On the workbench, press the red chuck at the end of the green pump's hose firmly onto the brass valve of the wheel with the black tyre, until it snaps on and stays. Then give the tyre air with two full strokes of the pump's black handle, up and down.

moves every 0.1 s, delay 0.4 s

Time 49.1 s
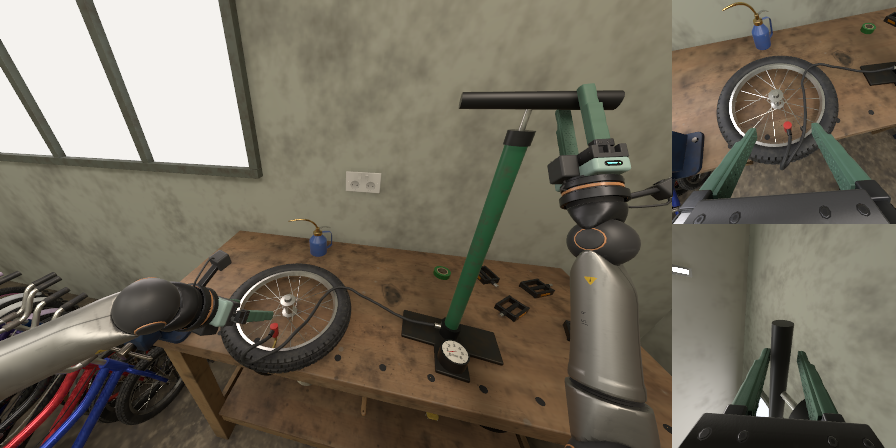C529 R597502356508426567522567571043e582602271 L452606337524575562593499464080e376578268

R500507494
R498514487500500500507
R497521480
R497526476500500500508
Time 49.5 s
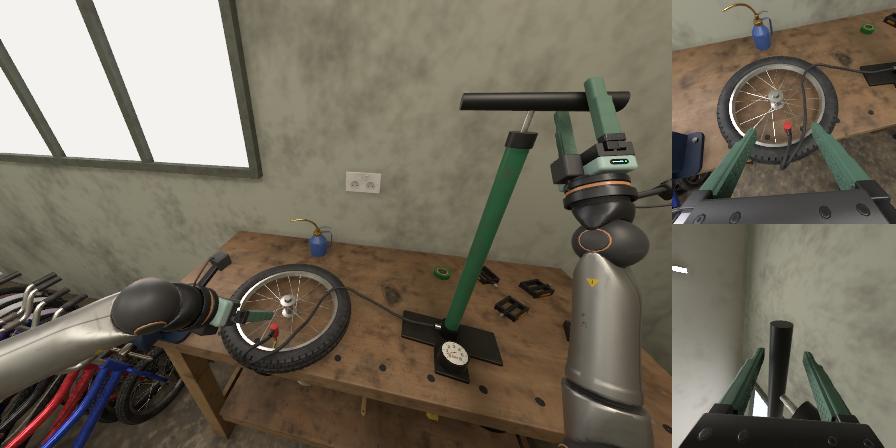C529 R596502354508426567522567571060e580603272 L452606337524575562593499464080e376578268

R497529474
R497528474501500500505
R497524478
R497519482
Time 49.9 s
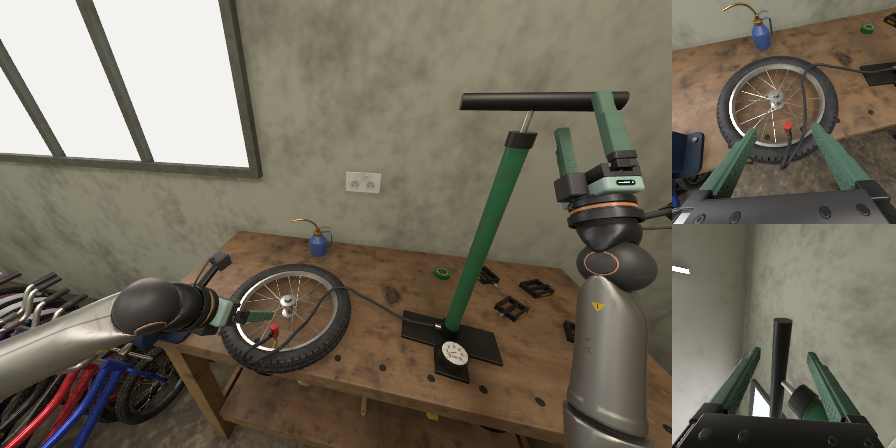C529 R596509348508427568523568570072e579608267 L452606337524575562593499464080e376578268

R498510490
R500504497
hold
hold
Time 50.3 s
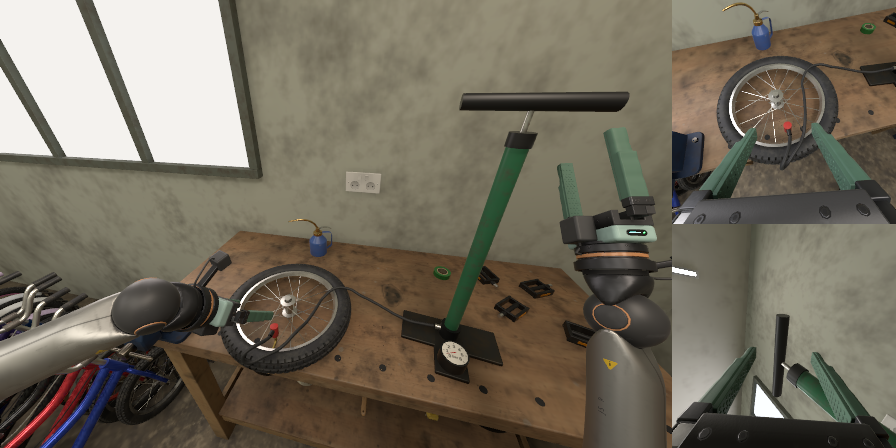C529 R594520337508427567523567570080e578619254 L452606337524575562593499464080e376578268

hold
hold
hold
hold
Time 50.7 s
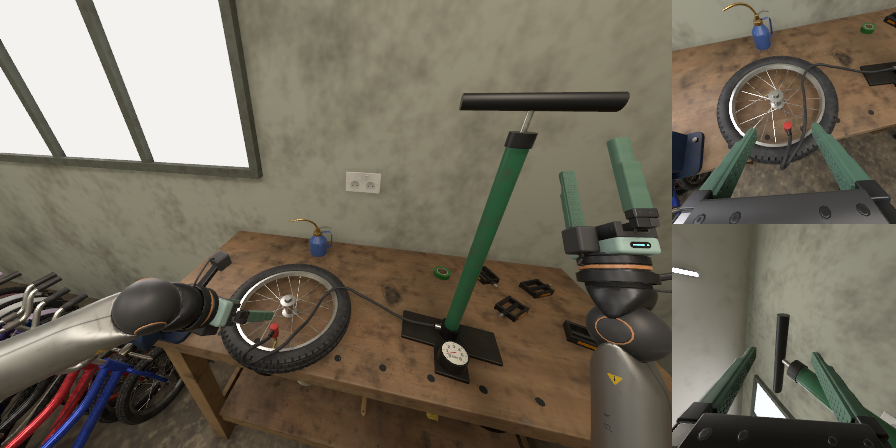C529 R594522336508426567523567571080e578621251 L452606337524575562593499464080e376578268

hold
hold
hold
hold
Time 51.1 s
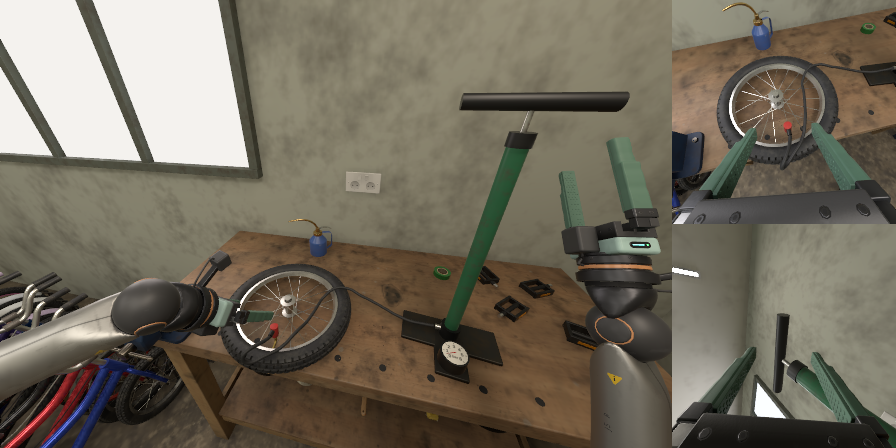C529 R594522336508426567523567571080e578621251 L452606337524575562593499464080e376578268

hold
hold
hold
hold
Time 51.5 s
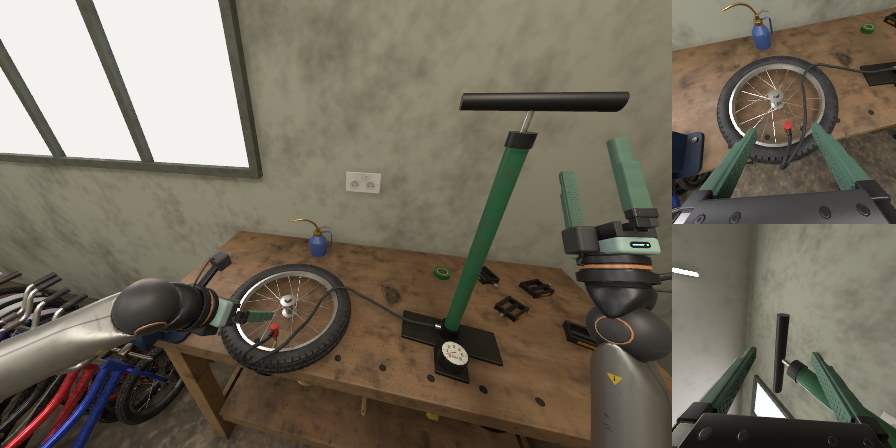C529 R594522336508426567523567571080e578621251 L452606337524575562593499464080e376578268

done
